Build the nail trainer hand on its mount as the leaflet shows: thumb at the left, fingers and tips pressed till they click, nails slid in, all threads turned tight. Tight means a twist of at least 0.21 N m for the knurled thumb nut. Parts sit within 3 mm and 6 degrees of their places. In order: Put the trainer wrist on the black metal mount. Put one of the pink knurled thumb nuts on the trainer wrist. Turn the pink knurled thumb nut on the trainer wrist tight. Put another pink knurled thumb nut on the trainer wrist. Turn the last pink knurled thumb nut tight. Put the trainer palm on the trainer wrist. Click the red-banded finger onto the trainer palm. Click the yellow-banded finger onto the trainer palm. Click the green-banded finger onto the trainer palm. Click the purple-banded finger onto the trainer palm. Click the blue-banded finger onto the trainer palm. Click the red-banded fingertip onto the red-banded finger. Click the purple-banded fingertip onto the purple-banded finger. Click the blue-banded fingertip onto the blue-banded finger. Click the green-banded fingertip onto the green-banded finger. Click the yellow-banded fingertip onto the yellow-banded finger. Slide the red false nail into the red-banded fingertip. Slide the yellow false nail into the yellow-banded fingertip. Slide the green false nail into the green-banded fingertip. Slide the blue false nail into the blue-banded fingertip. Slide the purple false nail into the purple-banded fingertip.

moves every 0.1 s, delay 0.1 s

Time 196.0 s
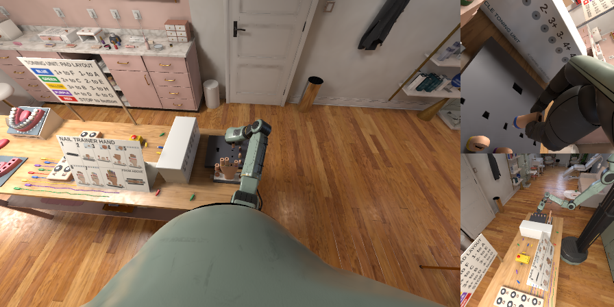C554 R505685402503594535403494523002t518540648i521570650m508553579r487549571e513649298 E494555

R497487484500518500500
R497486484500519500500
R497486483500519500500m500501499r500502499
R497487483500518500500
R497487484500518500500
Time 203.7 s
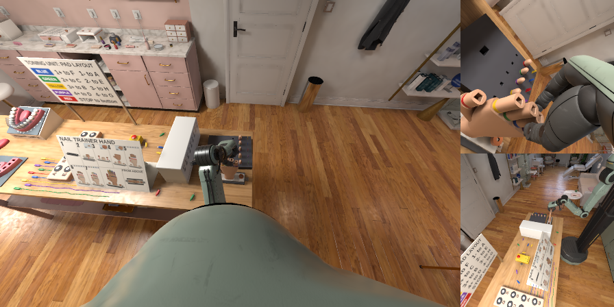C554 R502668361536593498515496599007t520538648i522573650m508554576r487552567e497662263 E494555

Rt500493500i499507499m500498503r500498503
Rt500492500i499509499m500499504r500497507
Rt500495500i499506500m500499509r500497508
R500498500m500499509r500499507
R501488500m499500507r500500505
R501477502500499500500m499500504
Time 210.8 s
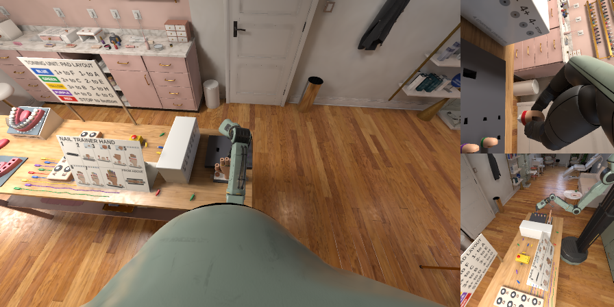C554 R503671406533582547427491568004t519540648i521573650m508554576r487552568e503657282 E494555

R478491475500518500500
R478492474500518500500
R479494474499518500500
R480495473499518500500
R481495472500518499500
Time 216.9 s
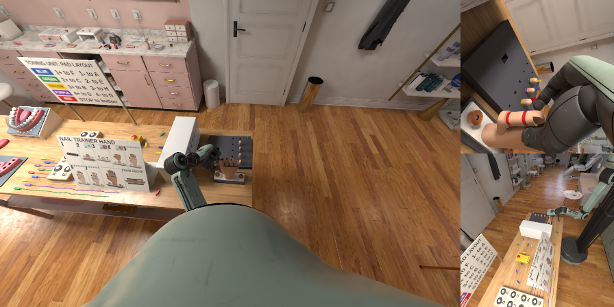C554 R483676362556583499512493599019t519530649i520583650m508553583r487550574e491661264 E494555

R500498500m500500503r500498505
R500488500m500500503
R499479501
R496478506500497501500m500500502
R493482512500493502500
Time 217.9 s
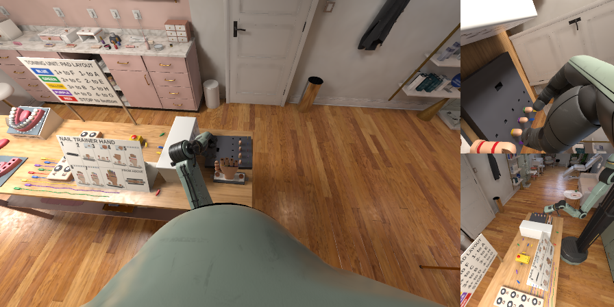C554 R480666375549587513485494599018t519530649i520582650m508552590r487548580e489660270 E494555

R513508520500482505500
R518510518499481506500
R520512516498481506500
R522512513498482505500
R523512511498482504500
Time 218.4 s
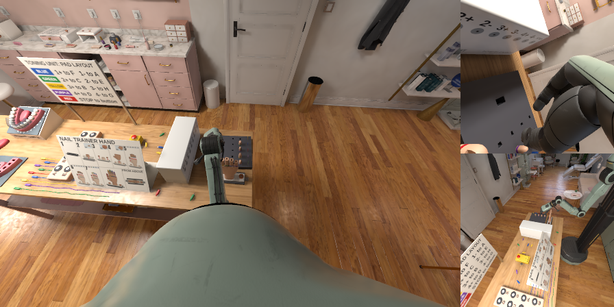C554 R487671386533591525452494588018t519530649i520582650m508552590r487548580e496660272 E494555

R524512511498482504500
R524511510498482504500
R524511510497482504500
R524511510496482504500
R524511510496482503500
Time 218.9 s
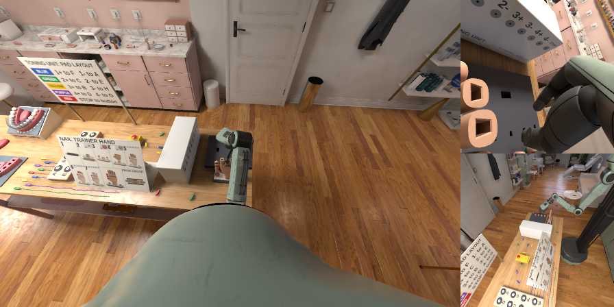C554 R499677392517594529425493566018t519530649i520582650m508552590r487548580e504658279 E494555

R524511510496482503500
R524511510496482503500
R523511511496482502500
R521511512496482502500
R518511513496483501500
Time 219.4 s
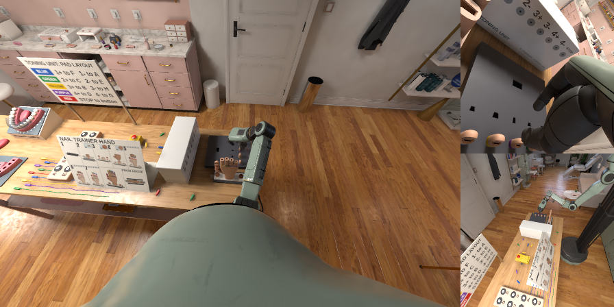C554 R511684397503597525407493537018t519530649i520582650m508552590r487548580e514650295 E494555

R514511513496485501500
R510511513496487500500
R507513513497489500500
R502519511498492500500
R500525508499495500500
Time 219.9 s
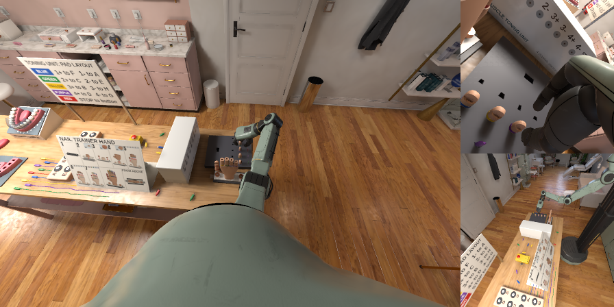C554 R517691404495598519401493512018t519530649i520582650m508552590r487548580e523636313 E494555

R499528504499497500500
R500526501
R500515499
R500504499
hold
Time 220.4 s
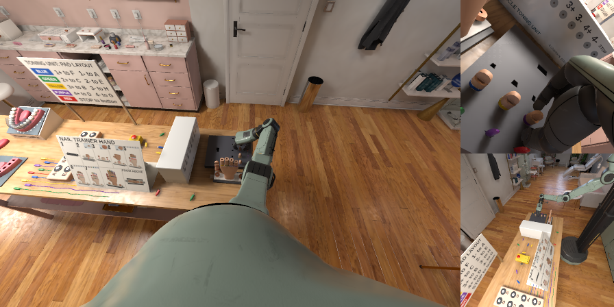C554 R517703406494598517401492508018t519530649i520582650m508552590r487548580e525629319 E494555

R500500500
hold
hold
R500500501501500499500
Rt500503500i500498500
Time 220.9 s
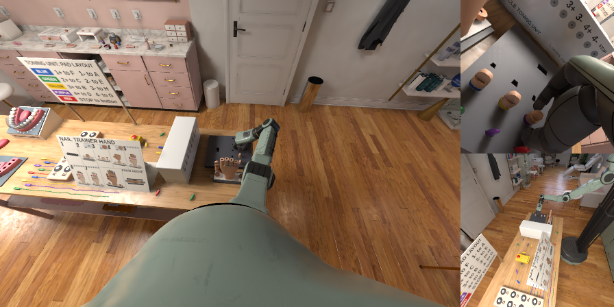C554 R517703406494598517401493508018t519530649i520582650m508552590r487548580e525629319 E494555

R500500501t500506500i500494500
R500499501t500506500
Rt500506500i501494500
Rt500505500i501494500
Rt500505500i501494500
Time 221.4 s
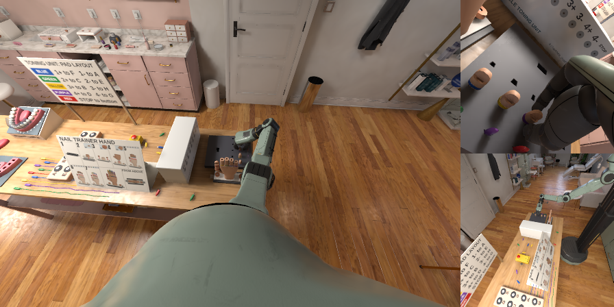C554 R517703406495598518401493508007t520538649i521575650m508552590r487548580e524629319 E494555

Rt500506500i501494500
Rt500502499i500498499
Rt501513495i502486495m500500498r500500498
Rt503526490i505474489m500499496r500500496
R500498500t504535485i506466484
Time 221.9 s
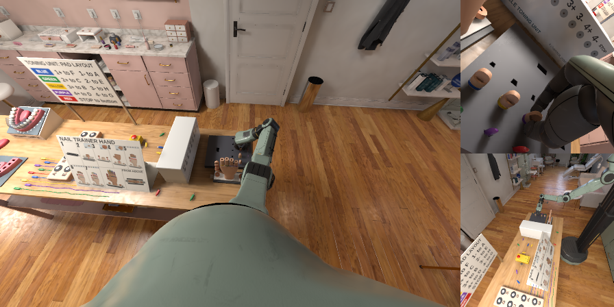C554 R517703406495598518401493508001t520542648i522571650m508552589r487548579e524629319 E494555

R500488499t504532486m500500496r500500496
R500477497500502500500i502465483m500500496r500500497
R500474495500506500500t507531486m500500496r500500497
R498479491500510500500m500500496r500501497
R497482488500513500500
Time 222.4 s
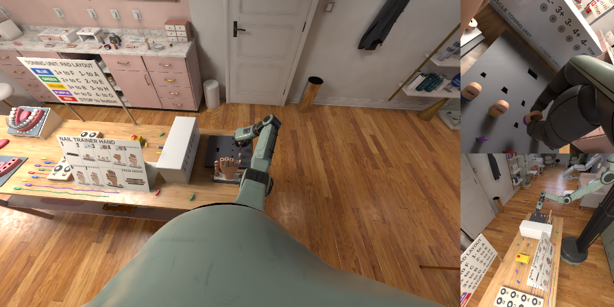C554 R517694405496598519401494515000t517543648i521571650m508552582r487548573e523634315 E494555

R497484487500515500500t509533486i507467484m500500496r500501497
R497485485499517501500
R496484484499518501500m500501497r500501497
R496484483500518500500
R496485484500518500500
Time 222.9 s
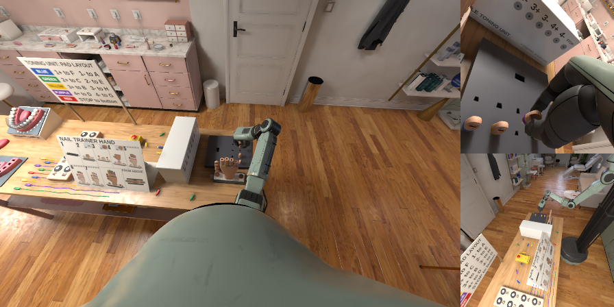C554 R516684397502598519411493544000t520543648i521571650m508552577r487550568e518647300 E494555

R496486484500518500500m500502499r499502499
R496485483500517500500
R496484483500517500500
R496485484500518500500
R496485484500518500500
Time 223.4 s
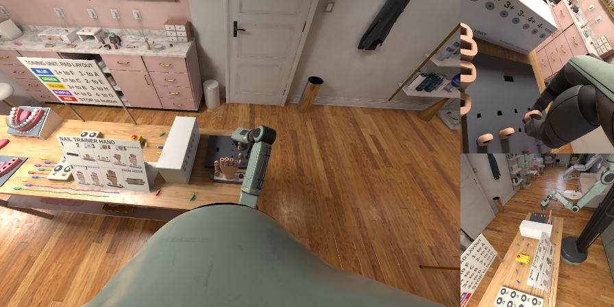C554 R514675388508598518431493572001t520543648i521571650m508554576r486552567e512655286 E494555

R496485484500517500500
R496485484499517500500
R496486484499518500500
R496486484500518500500
R496485484500517500500
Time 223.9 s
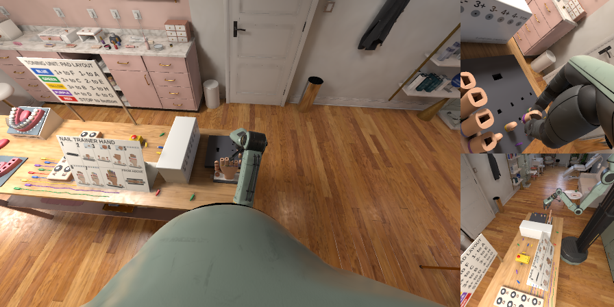C554 R512667379513598514459493591001t520543648i521571650m508555576r486552567e507659276 E494555

R496485484500517500500
R496486484499518500500
R496486484499518500500
R496486484499517500500
R495486484499516500500
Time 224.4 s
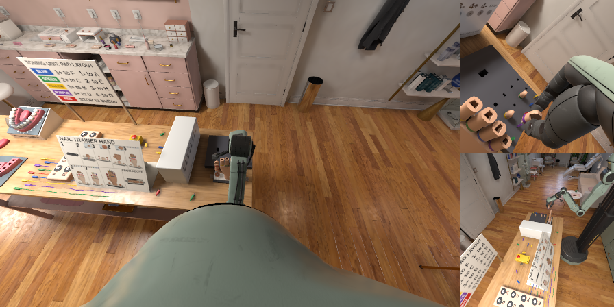C554 R510659369516598509492493599001t520543648i521571650m508555576r486552567e503660270 E494555

R495487484500516499500
R496492485499513499500
R497499487499508500500
R498508492499504500500
R499516496
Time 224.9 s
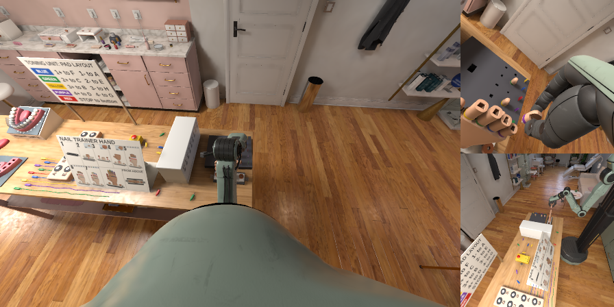C554 R508655361518598505516493598001t520543648i521571650m508555576r486552567e500661268 E494555

R499514499
hold
R500501501
hold
hold
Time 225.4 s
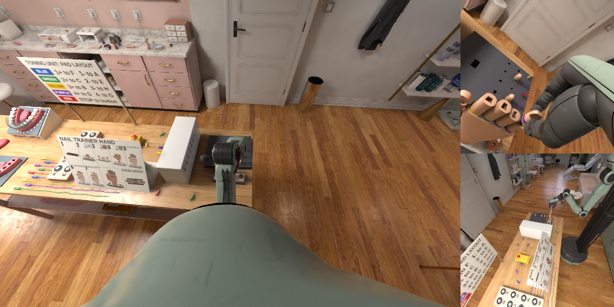C554 R508660361518598504516493598001t520543648i521571650m508555576r486552567e500662264 E494555

R501501500499500502500
R503501500498500505500
R503502500498500505500
R501504500
R501505500500500502500
